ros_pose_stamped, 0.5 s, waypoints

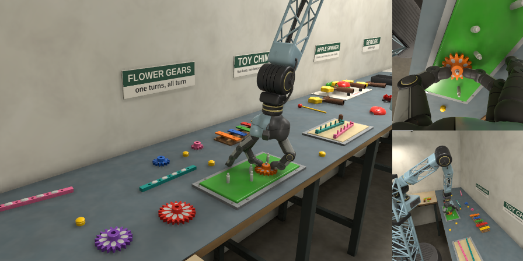R 376 -340 28, 3 -2 -100, 83 -56 4, 22, tips 0 -25 157, 30 110 167, 0 20 160, -30 110 167. Base. Camera 765 534 478, -18 -93 -33, -98 19 0
pose: {position: {x: 0.3761, y: -0.3403, z: 0.0281}, orientation: {x: 0.882, y: 0.470, z: 0.007, w: 0.016}}
gripper: {position: 0.0216}
thumb: {thumb_x: 0.0000, thumb_y: -0.0247, thumb_z: 0.1573}
index: {index_x: 0.0303, index_y: 0.1100, index_z: 0.1674}
middle: {middle_x: 0.0000, middle_y: 0.0201, middle_z: 0.1600}
ring: {ring_x: -0.0303, ring_y: 0.1100, ring_z: 0.1674}
base: {forward: 0.0000, left: 0.0000, turn_left: 0.000}

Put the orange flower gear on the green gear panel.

pose: {position: {x: 0.3762, y: -0.3405, z: 0.0306}, orientation: {x: 0.882, y: 0.470, z: 0.007, w: 0.017}}
gripper: {position: 0.0236}
thumb: {thumb_x: 0.0000, thumb_y: -0.0258, thumb_z: 0.1574}
index: {index_x: 0.0303, index_y: 0.1101, index_z: 0.1674}
middle: {middle_x: 0.0000, middle_y: 0.0206, middle_z: 0.1604}
ring: {ring_x: -0.0303, ring_y: 0.1101, ring_z: 0.1674}
